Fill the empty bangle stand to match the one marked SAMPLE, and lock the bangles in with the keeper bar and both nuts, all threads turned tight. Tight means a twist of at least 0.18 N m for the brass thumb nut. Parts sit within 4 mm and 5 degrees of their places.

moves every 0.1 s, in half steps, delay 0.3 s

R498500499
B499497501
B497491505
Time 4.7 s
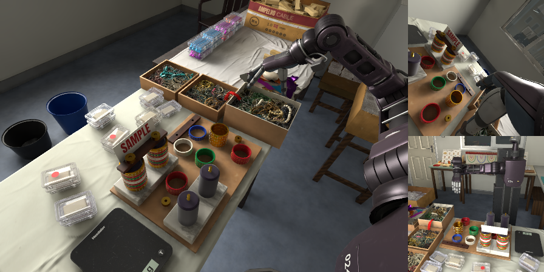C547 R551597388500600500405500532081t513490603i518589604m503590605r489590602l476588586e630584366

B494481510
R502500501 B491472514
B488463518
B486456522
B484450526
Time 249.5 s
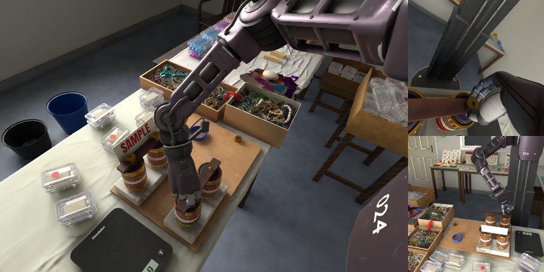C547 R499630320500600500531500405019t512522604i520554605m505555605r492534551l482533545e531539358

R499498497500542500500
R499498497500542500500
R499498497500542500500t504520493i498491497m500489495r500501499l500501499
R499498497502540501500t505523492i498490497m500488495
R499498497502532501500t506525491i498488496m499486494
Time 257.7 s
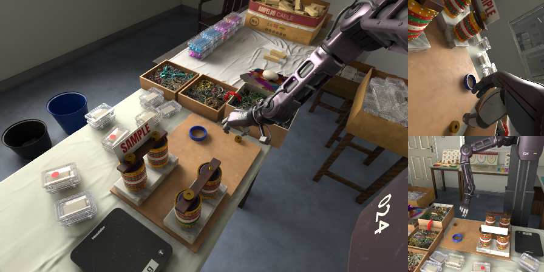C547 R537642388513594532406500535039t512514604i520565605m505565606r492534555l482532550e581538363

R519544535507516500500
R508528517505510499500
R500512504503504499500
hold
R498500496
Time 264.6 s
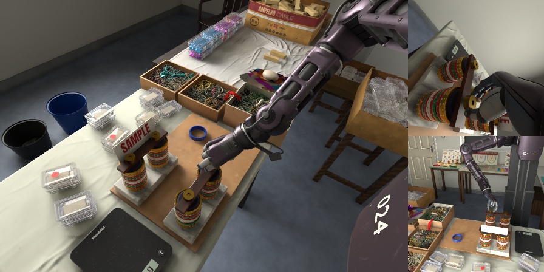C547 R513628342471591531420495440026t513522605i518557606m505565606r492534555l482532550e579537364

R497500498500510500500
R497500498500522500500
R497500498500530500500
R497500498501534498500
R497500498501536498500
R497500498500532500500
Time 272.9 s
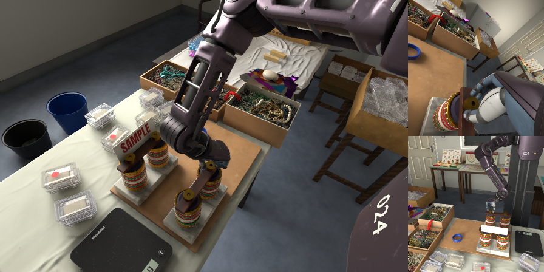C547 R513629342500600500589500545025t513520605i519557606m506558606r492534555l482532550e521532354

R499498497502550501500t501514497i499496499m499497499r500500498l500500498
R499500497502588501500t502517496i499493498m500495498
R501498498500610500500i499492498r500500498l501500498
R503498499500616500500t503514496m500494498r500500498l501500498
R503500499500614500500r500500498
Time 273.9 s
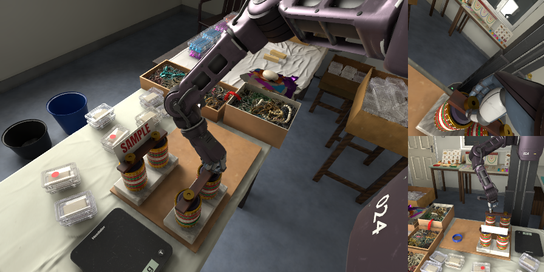C547 R513629342501600500575500434020t511522604i520554606m505555605r492534551l483533547e536536361

R502498497500616500500
R501498498499616502500e581484510
R503498499502614501500t505514496r500501499l500501499
R501498498502616501500
R500498496502614501500
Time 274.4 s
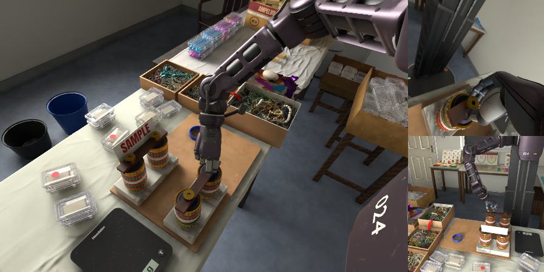C547 R513629342501600500481500402020t511522604i520555606m505555605r492534549l482533544e557535366

R500496496499614502500e512484503
R499496497499616502500r500501499l500501500e521510496
R502498497502614501500e531532491
R502498497503610499500t501515496m500497499r500501499
R502498497501602498500
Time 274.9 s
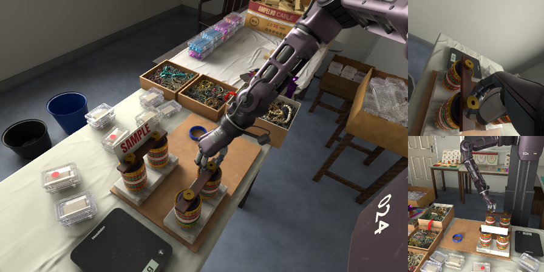C547 R513629342500600499406500466020t513522604i520555605m505554605r492535548l482534543e567530367

R502498497501564498500
R502498497500524500500
hold
hold
Rt502510498i499492498
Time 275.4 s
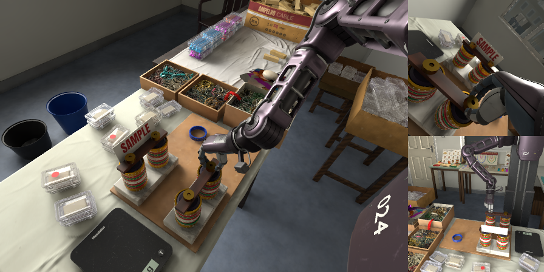C547 R513629342501600500414501551020t513522604i520555606m505555605r492536547l482535543e569538365

R499498497501492498500t500503499i500497499m500499499
R499498497500454500500t500499500i500501500m500501500
R499498497500412500500t500497500i500503500m500503500
R502498497500388500500t500495500i500505500m500505500
R502498497500384500500t500495500i499506499m500506500r500500503l500498502
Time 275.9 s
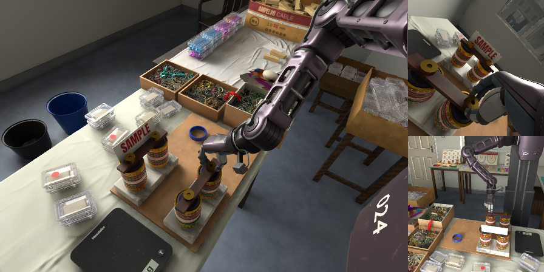C547 R513629342500600499415500552021t513522604i520555606m505555605r492536547l482535543e569539365

R499498497499386502500t500497500r500499503l500499502
R497498498499386502500i500502500r500498506l500499505
R497498498500384500500l500500503e444494503
R498498499499382497500i500499500r500500503e450514497
R500500500499386497500i500499500r500500502l500500501e449528492
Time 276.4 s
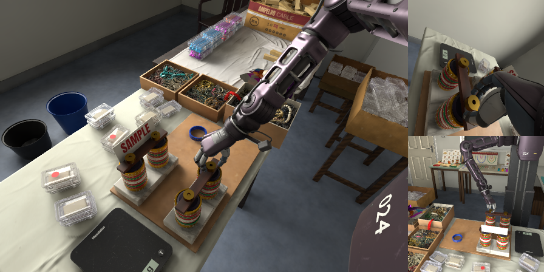C547 R514629342500600500404500472032t513517604i520562605m505561605r492536549l482534544e570531367

R502500501501386498500r500500502l500500501
R499500497501384498500l501499502
R498500496501384498500l501499502
R498500496500386500500e428514479
R497498498500386500500
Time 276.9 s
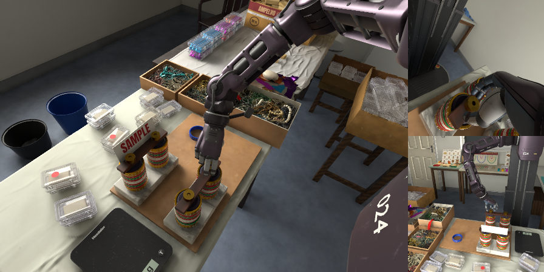C547 R514629342500600500486500401034t513516604i520562605m505563605r492534555l481534548e555534366

R499498497501386498500
R499498497503384499500
R498500496502386501500e436486475
R498500496500386500500
R499498497501386498500
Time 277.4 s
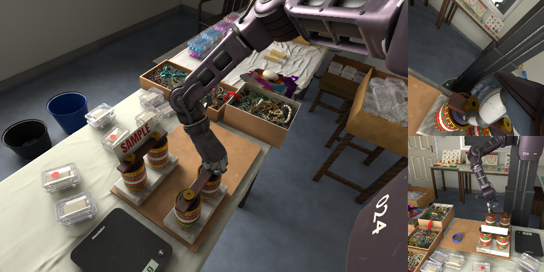C547 R514629342500600499579499438034t513516604i520562605m505563605r492534555l482533550e536536361

R499498497500390500500
R500498496500432500500
hold
R499500497500496500500
hold
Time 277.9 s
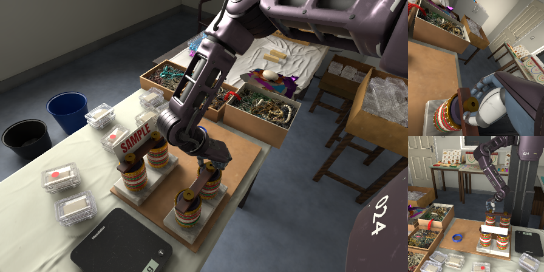C547 R513629342500600499593500536034t513516604i520562605m505563605r492534555l482533550e523532355

hold
Rt500505500i500495500m500496500
R499500497502502501500
Ri500495500m500496500
R501500498500502500500t499504500i500495500m500496500
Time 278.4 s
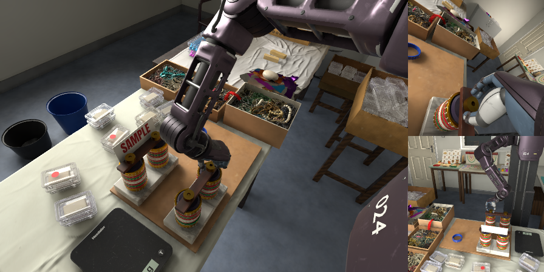C547 R513629342500600499589500546034t513516604i520562605m505563605r492534555l482533550e522532355

R502500497500504500500i500495500m500496500
R502500497500512500500t500499500i499500500m500496500
R501500498500550500500m500498500
R501500498501590498500t500506499i499496499
R499498497500612500500t501512498i500493499m500498499r500500498l500500498e538512519
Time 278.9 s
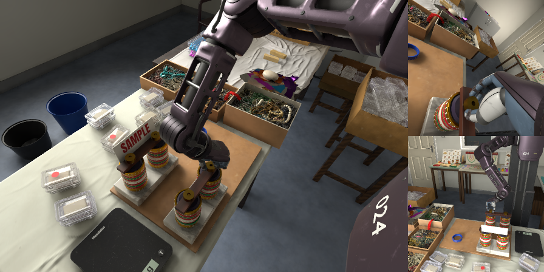C547 R513629342500600500590500543023t513521605i520556606m505556605r492534555l482533550e522532355

R501498498500614500500t502516496i500492498m500496498
R501500498500614500500i499493498m500495498r500500497l501500498
R501498498500614500500t503515496i498492498m500493498l501500498
R501498498502614501500r500500498
R501498498502614501500r500500498l500500498
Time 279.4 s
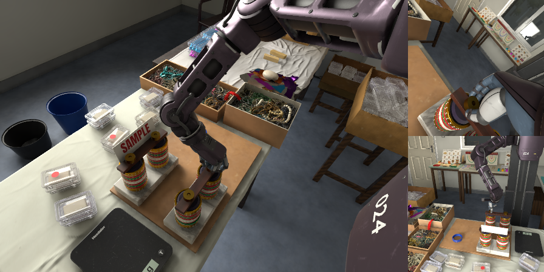C547 R513629342501600500592499460020t511522604i521554605m505556605r492534554l482533548e530535358

R501498498500614500500e578494522
R501500498499614502500i499491497m499493497r500500498l500500498
R501498498502612501500
R501498498502614501500t504514496r500500498l500501498
R501498498502616501500
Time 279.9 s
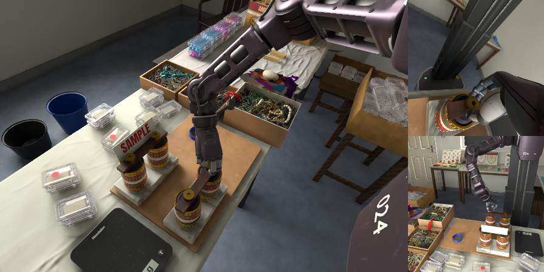C547 R513629342501600500512500401020t512522604i520555606m506556605r492534551l482533546e548536364

R501498498502614501500
R499498497501614503500r500501499l500501499
R498496496501614503500e512484503
R499496497501614503500
R501498498501614498500e527532491
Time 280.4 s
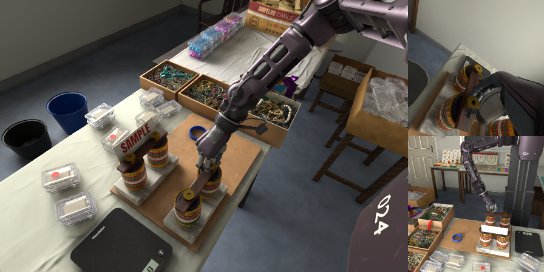C547 R513629342501600500421501439020t513523604i520555606m505556605r492534549l482534543e567532367

R502498497501608498500t501515496m500495498r499501499l500501500
R502498497501598498500
R502498497502562501500
R501498498502524501500
hold
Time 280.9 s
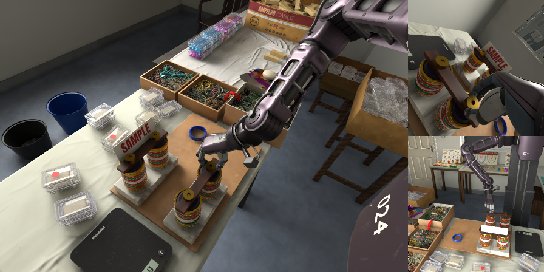C547 R513629342501600499407501536020t514522604i521555605m505555605r492535547l482535543e570536366

hold
Rt501510497i498493498m500495498r500501500
R499498497500490500500t500503499i499498499m500498499r500501500
R499498497500452500500t500499500i500501500m500501500r500499500
R499498497500412500500t500497500i500503500m500503500r500499500
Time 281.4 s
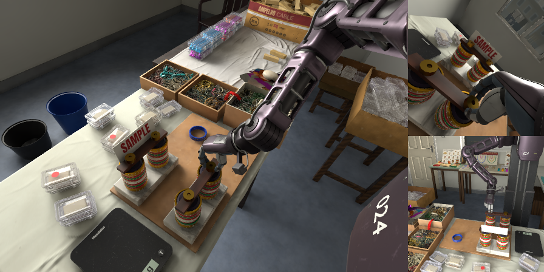C547 R513629342500600500415500553020t513522604i521555605m505556605r491535547l482535543e569539365

R501498498500390500500t499496500i500505500m500505500
R499498497499384502500t499495500i500507500m500506500r500500503l500498502
R498498496499382502500t499497500i500505500m500503500r500499503l500499502
R498498496500382500500i500502500r500499506l500499504
R499496497500380500500i500499500l500499502e447496503
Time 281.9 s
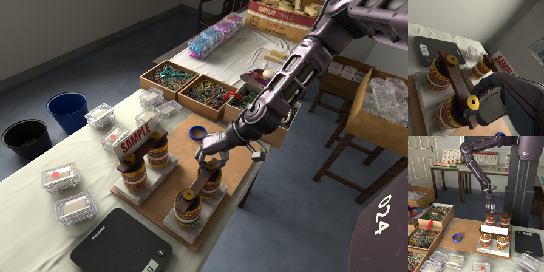C547 R514629342501600500400501494029t513518604i520560606m505560605r491535547l482535543e572534366

R501498498500380500500l501498503e453516497
R504502500502382497500r500500502l501499503e446526493
R503500499501384498500l501500503
R501498498501382498500r500500501
R498498499501384498500
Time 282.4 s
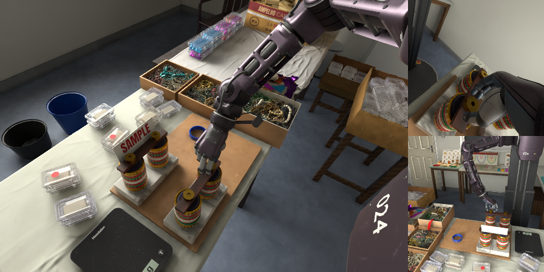C547 R513629342499600500456499410033t513516604i520562606m505562605r491534554l482533548e562531367

R500500500501382498500
R500498500501382498500
R501498498501384498500
R501498498501382498500
R500498500501382498500
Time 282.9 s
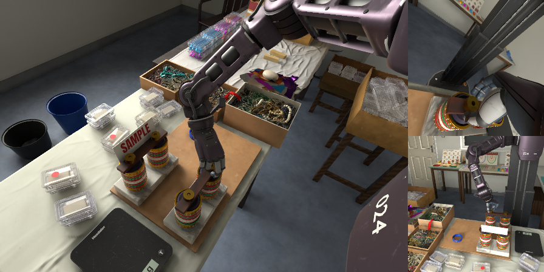C547 R513629342499600499555500417033t513516604i520562606m505562605r492534555l482533550e542535363

R500498500503384499500e443484474
R500496500503382499500
R500496500503390499500
R500498500501432498500
R500498500500474500500
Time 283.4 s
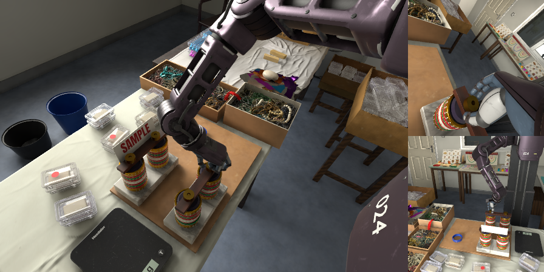C547 R513629342500600499600500506033t513516604i520562606m505562605r492534555l482533550e526534357

hold
hold
R502500497t500505500i500494500m500496500
hold
R502500497501502498500t500505500i500494500m500496500
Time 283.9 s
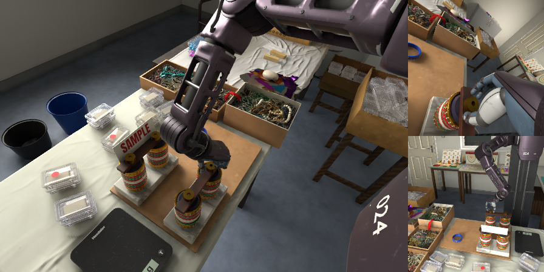C547 R513629342500600499589500546033t513516604i520562606m505562605r492534555l482533550e521531354

R501500498t500499500i500494500m500496500
R501500498500504500500t500499500i500494500m500496500
R501500498500514500500i499499500m500496501
R499500497502550501500i499500499m500496500
R499500497502590501500m500495500
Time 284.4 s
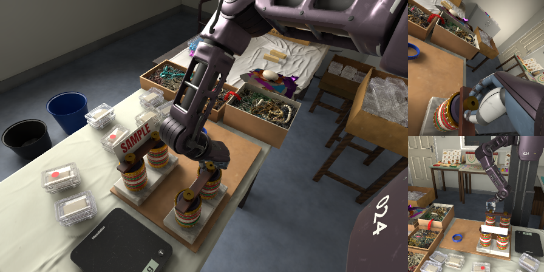C547 R513629342501600500589499545024t513519605i521555606m505557605r492534555l482533550e521532354

R499498497500610500500t500505499i500495499m500498499
R499498497500614500500t501510499i499492499m500495498r500500499l500500499e549510523
R498498496500614500500t501514497i499491498m499493496r500500497l500500498
R498498496500614500500t502514497m499492497
R498500499501614503500m499492496l501500498
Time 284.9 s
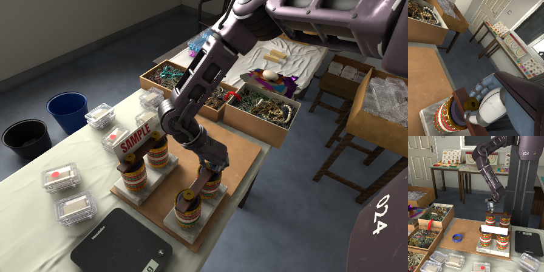C547 R514629342501600500600499491023t512518604i520554605m506554606r492534555l482533550e527534357

R498498499501614503500t501508498i499494498m500494497r500500498l501500498e573496526
R500498500500612500500t501509498i498493498m500493497r500500498
R500498500500614500500t501511497i498492497m500492497r500500498l500500498
R500498500502614501500t502512497r500500498l500500498
R500498500502612501500r500500498
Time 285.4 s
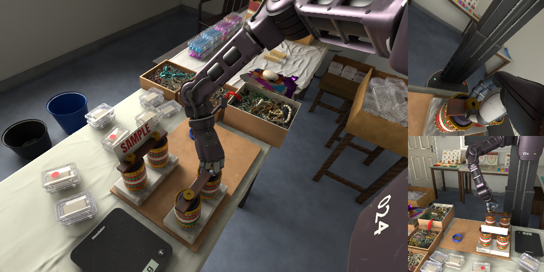C547 R514629342501600500532500405020t512521604i521552606m505555606r492534552l483533547e543536363

R500498500501612503500i499491497r500501498l500501498
R500498500501614503500
R500498500502614501500
R500498500502612501500e518486502
R501498498501612503500t501511497r500501499l500501499
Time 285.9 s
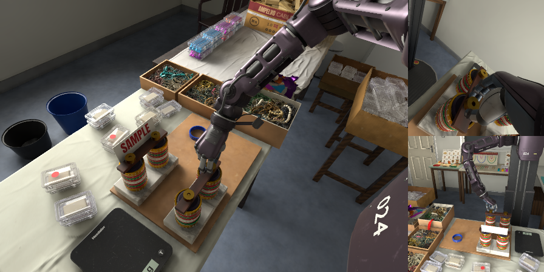C547 R513629342501600500434500424020t513521604i521553606m506555606r492534549l482534544e564533367

R503498499500612500500e530532490
R504498498501610498500
R505498499501600498500
R505498496501562498500
R505498496502522501500
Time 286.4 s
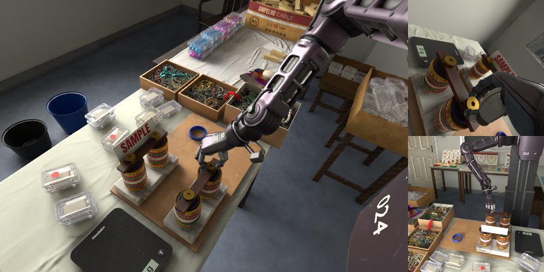C547 R513629342500600499402500517020t514521604i521553605m506554606r492535547l482535543e571534366

hold
R505498496500498500500
Rt498511497i497490497r499501499
hold
R501498498500500500500
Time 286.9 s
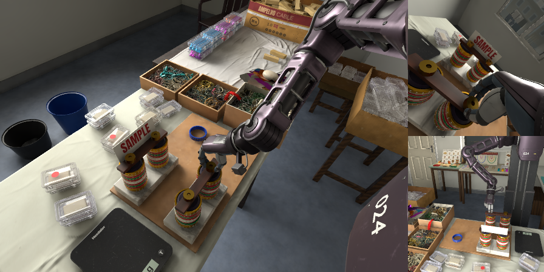C547 R513629342500600500415500553020t514521604i521553606m506554606r492535547l482535543e569540365

hold
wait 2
R504498498t499510498i499492498m500494498
R505498496500488500500t499504499i499497499m500498499
R503498495500450500500t500499500i500501500m500501500
R503498495500410500500t500497500i500502500m500503500
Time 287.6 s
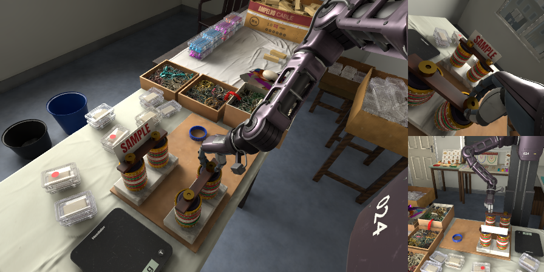C547 R513629342500600499416500554020t514521604i520553606m506554606r491536547l482535542e569540365

R502498497500388500500t499495500i500504500m500504500
R501498494500380500500t499494500i499508499m500507499r500499503l500499503
R498498492500380500500t499498500i499507498
R497498493499382502500i499505499r500499506l501498505e448478508
R498498496497382501500t499502500i500501500m500501500r500499504l500500503e450498502
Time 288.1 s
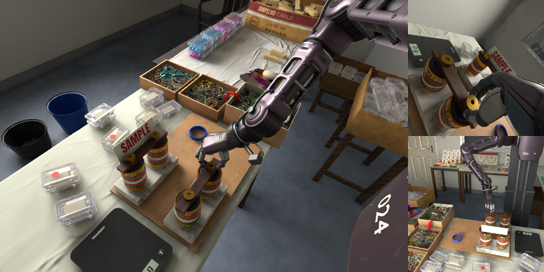C547 R513629343501600500400501505027t514518604i521558606m506557606r491536547l482535542e573534366

R504500498499380497500i500498500r500500503l500500503e453514497
R505500499502382497500i500498500r500500502
R504500498501382498500e434520490
R499500497501382498500r500500501l501500501
R502500497501382498500r500500501
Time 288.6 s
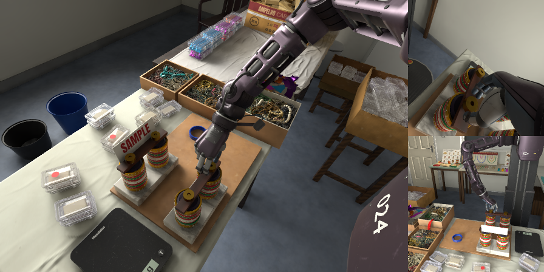C547 R513629342499600499447499415034t513516604i520563605m506563605r491534553l481534548e562532367

R501498498501382498500
R503498499501382498500r500499501l500499501
R501498498501382498500
R501498498501382498500
R503498499503380499500e432486473
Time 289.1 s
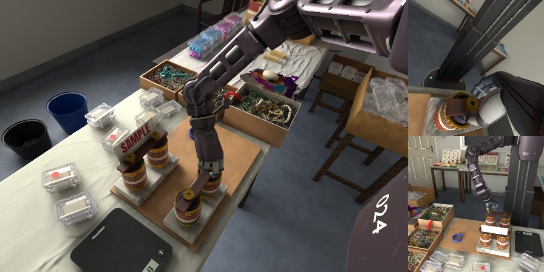C547 R513629342499600499545500411033t512517604i520562605m506563605r491534555l482533549e543536363

R502498501503382499500
R500498500503384499500
R500498500503392499500
R501498498503430499500
R500496500501472498500
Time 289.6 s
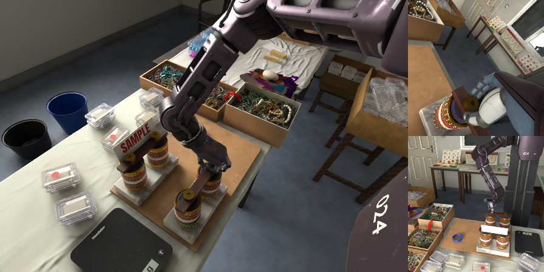C547 R513629342499600499599501485033t512517604i520562605m506563605r491534556l482532550e526533357

R500498500501494498500
hold
Rt500504500i500496500m500496500
hold
R502500497t500504500m500495500
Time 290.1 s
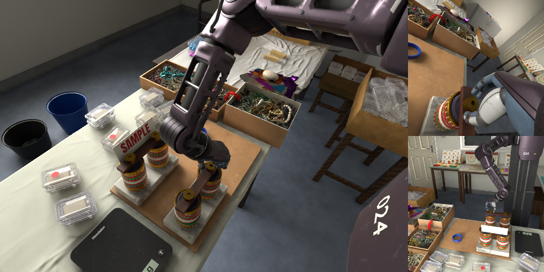C547 R513629342500600499589500546033t512517604i520562605m506563605r491534556l482532550e521532354

R501500498500502500500t500504500i500497500m500495500
R501500498t500499500i500497500m500495500
R501500498500504500500i500497500m500495500
R501500498500514500500i500497500m500501500
R499500497502550501500i500496500
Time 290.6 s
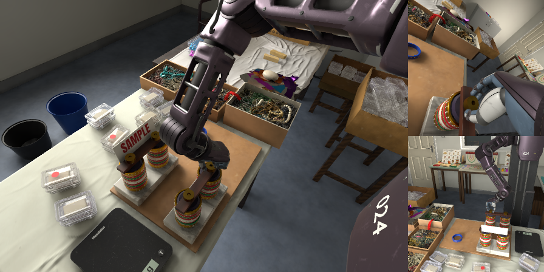C547 R513629342500600500589500545025t513520604i520558605m506557605r491534556l482532550e521532354

R499500497502590501500i500501500m499499499
R499500497500610500500t500506499i500499500m499495499r500500499l501500499
R500498496500616500500t501511498i499496499m499493498r500500498l501500498e547514522
R499498497500614500500t501513497i499494498m500492497r500500497
R501498498500614500500t502512497m500493498l501500498
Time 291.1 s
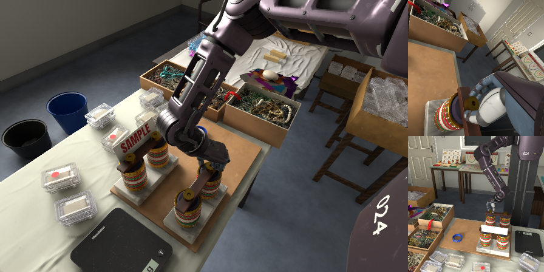C547 R513629342500600500599500512025t513519604i520555605m506557605r491534556l482532550e524533356

R501498498500614500500t502512497i499493498m500493498r500500498l501500498
R501498498500614500500r500500498l501500498e571496525
R501498498502612501500r500500498l500500498
R501498498502614501500r500500498l500500498
R503498499501616503500
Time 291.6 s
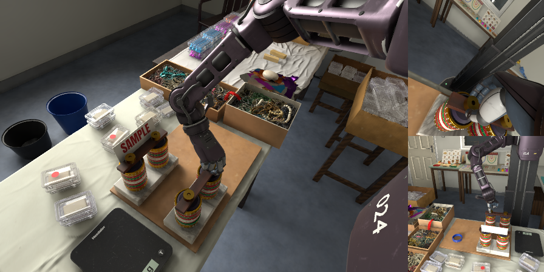C547 R513630342501600500568500426020t512522604i520555605m505554605r491534553l483532548e539536362

R503498499499614502500t503513497r500501498l500501498
R501498498500614500500
R502498497500614500500
R502498497502614501500t502512497m500493497r500501498l500501499
R500496496501616503500e520484503
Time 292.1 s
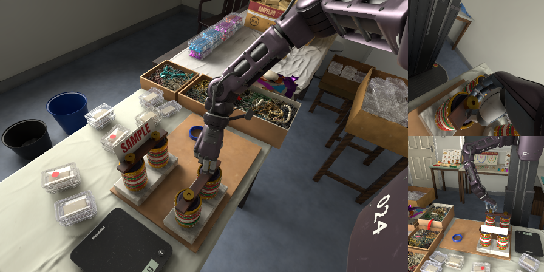C547 R513630342501600500461500408020t512522604i520555605m505554605r492534550l482533545e560534366

R500496496501614503500e526512495
R500498496500612500500e530532490
R502498497501610498500
R502498497501598498500
R501498494503562499500
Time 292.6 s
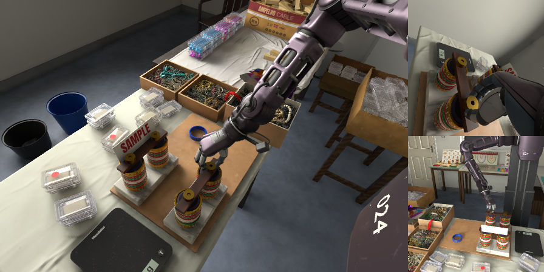C547 R513630342500600499401499487020t513521604i520554605m505553605r492535547l482534543e569532367

R501498494502524501500
Rt501510497i499495498m500494498r500501499l500501500
Rt501508498i499496499m500495498
Rt501507499m500496499r500501500
Rt500502500i500498500m500498500r500500501
